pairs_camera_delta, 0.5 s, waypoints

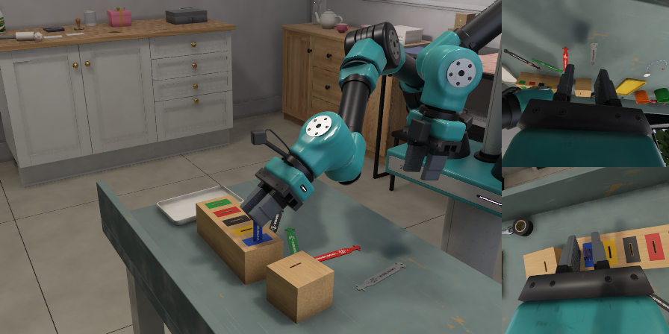R 7 82 949, -70 70 -13, -48 -33 81, 22. L 320 5 996, -19 94 29, 46 35 -82, 36. Camera 571, -1 -92 -39

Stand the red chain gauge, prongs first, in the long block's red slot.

R: position x=+63 y=-108 z=+65 rotation rx=-1.4 ry=+2.7 rz=-10.5 grip=+20 | L: position x=-28 y=+21 z=+8 rotation rx=+0.3 ry=+0.7 rz=-0.4
